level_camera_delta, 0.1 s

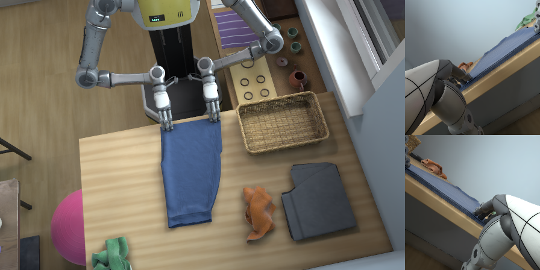R -219 1556 712, 10 82 -56, 15 -57 -81, 104, tips 9 -11 133, 25 115 134, 6 116 134, -11 113 131. L -16 1555 751, 10 82 -56, -15 57 81, 104, tips 9 10 133, 25 -115 134, 7 -116 135, -11 -113 132. Base. Camera 1534, -3 92 38, 100 4 0

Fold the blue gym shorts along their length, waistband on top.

R499505507501500500492t500500500i500494502m500491501r500500500 L499504507501500500491t500500500i500503500m500505501r500500500 B500500500
